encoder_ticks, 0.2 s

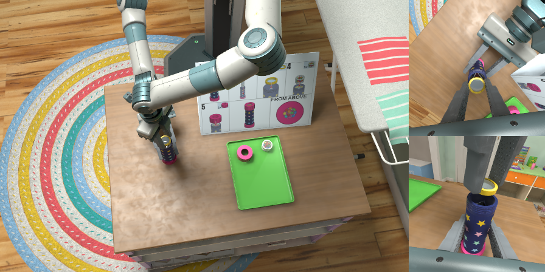R joints 38 -14 -61 54 -141 21 -14, 648 364 75, 44 79 -42, 88 -48 0, 46. L joints 97 43 -120 89 -87 71 -29, 643 353 178, -3 11 -99, -96 -28 0, 36. Torso joints 815. Base. Camera 929 808 1395, -29 -28 -92, -67 74 -1
2480,1890,1358,2664,445,2293,1888,46,3150,2536,685,3059,1052,2850,1714,36,815,0,0,2048

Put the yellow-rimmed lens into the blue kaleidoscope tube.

2479,1891,1357,2663,445,2291,1887,36,3142,2536,683,3059,1047,2843,1718,1,814,0,0,2048
